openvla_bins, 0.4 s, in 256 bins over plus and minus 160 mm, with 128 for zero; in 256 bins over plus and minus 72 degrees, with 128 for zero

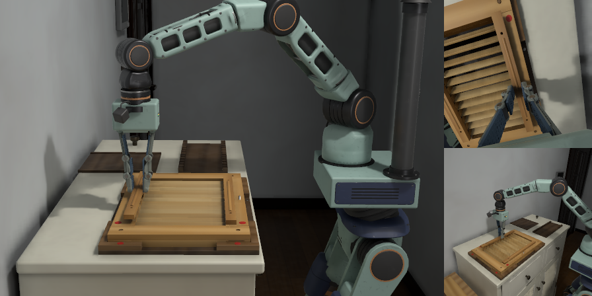R -185 75 1383, 0 97 25, -100 0 -1, 20. Base. Camera 480, 1 -97 -25

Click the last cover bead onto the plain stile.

128 135 129 128 128 128 17 128 128 128
